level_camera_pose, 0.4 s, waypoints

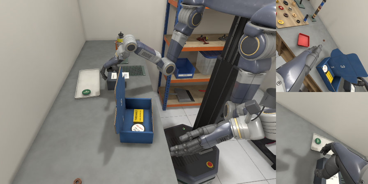R -151 491 767, 1 100 0, -99 1 15, 58, tips 15 10 124, 24 83 125, 7 83 125, -10 40 66, -22 40 59. L 161 400 347, -60 25 76, 60 -48 63, 29, tips 55 -104 74, 27 -143 97, 4 -153 102, -18 -144 97, -40 -123 85. Base. Camera 616, 1 61 79, 100 -1 0
R462623442501600500401501515058t500500500i500500500m500500500r500500500l500500500 L540600337440525576560452563029t500500500i500500500m500500500r500500500l500500500 B500500500

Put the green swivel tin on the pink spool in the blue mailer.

R422624442500600500402500520058t500501500
